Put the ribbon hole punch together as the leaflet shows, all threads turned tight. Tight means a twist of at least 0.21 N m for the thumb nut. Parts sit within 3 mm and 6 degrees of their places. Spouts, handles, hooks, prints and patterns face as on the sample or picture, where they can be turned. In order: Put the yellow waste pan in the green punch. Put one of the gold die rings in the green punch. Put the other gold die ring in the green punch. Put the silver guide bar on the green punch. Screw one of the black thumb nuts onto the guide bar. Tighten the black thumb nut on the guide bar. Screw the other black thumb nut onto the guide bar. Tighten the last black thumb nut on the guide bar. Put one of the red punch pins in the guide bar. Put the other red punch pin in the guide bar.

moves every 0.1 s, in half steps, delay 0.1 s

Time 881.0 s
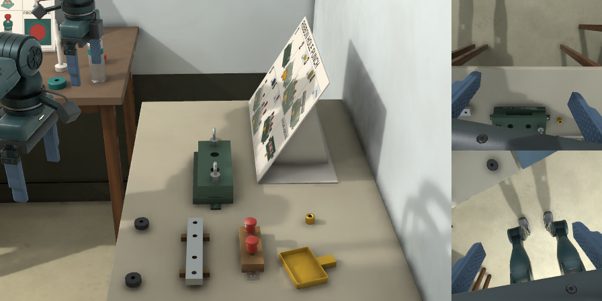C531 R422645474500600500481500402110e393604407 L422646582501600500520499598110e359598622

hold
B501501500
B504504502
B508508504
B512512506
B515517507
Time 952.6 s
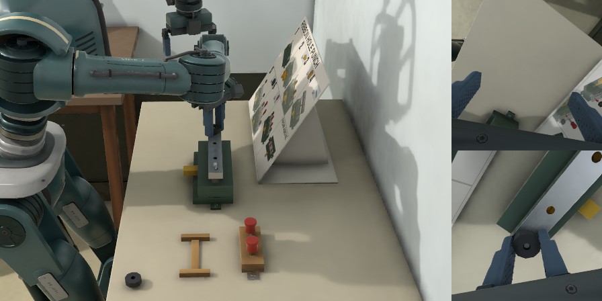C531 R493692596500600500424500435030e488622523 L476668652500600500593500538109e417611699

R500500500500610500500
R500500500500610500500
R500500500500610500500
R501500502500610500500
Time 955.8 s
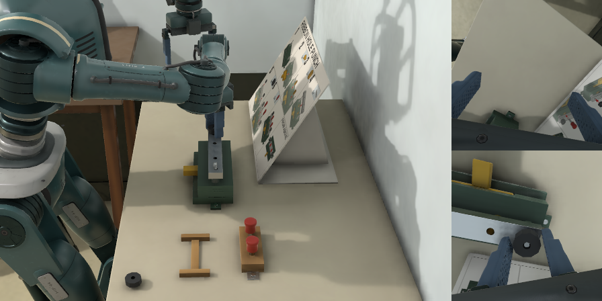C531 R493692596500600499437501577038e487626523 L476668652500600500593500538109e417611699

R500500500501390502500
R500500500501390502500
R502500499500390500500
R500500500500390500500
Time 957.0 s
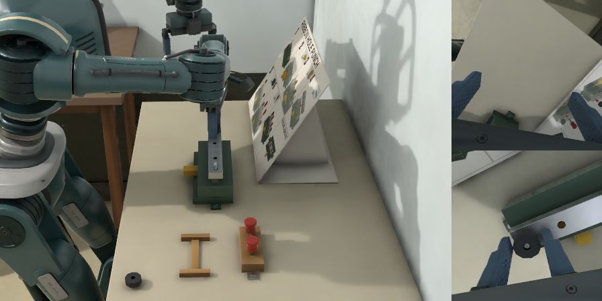C531 R493692596500600499505499400038e488621524 L476668652500600500593500538109e417611699

R500500500500388500500
R502500499500390500500
R502500499500408500500
R500500500500450500500
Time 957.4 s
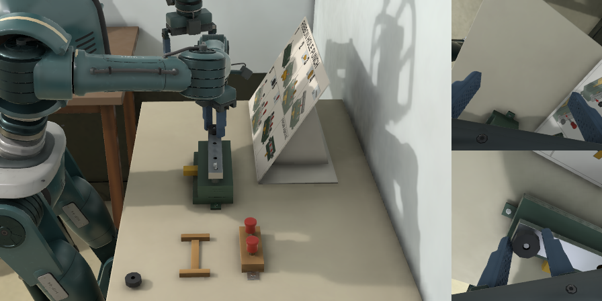C531 R493692596500600499570499428038e488620524 L476668652500600500593500538109e417611699

hold
hold
R500500500500500500487
hold
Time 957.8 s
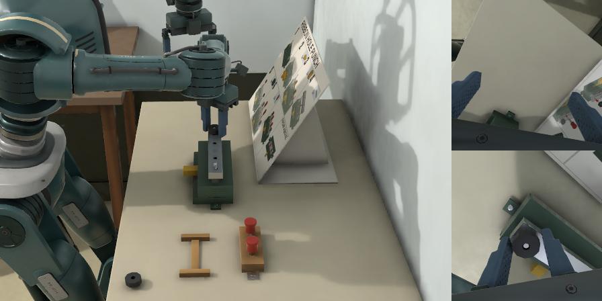C531 R493693596500600499579499439033e488620524 L476668652500600500593500538109e417611699

hold
hold
R502500499500518500500
R502500499500556500493
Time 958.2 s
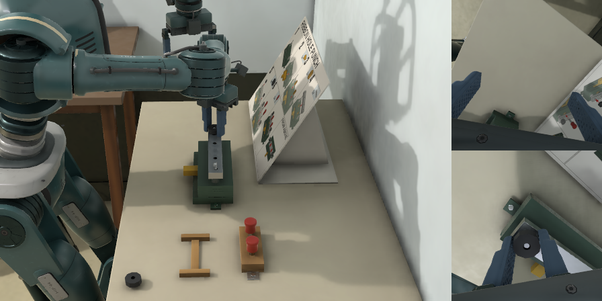C531 R493693596500600499576500435030e488620524 L476668652500600500593500538109e417611699

R502500499500588500504
R502500499500600500500
R502500499500602500500
R502500499500602500500
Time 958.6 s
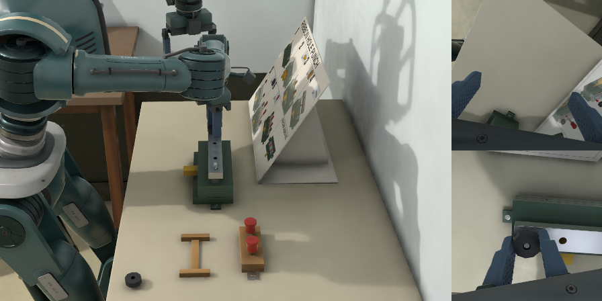C531 R493693596500600499515499401030e488621524 L476668652500600500593500538109e417611699

R500500500500602500500
R500500500500602500500
R500500500500602500500
R500500500500602500500
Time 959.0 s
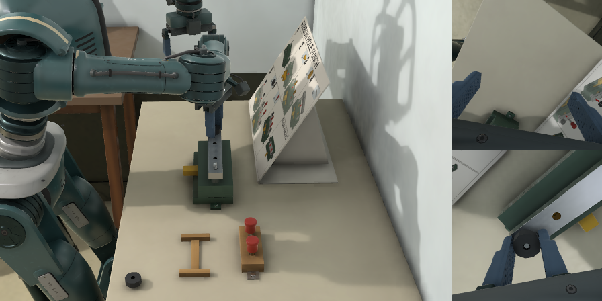C531 R493693596500600499442499419030e488622524 L476668652500600500593500538109e417611699

R500500500500602500500
R500500500500602500500
R500500500500602500500
R500500500500602500500
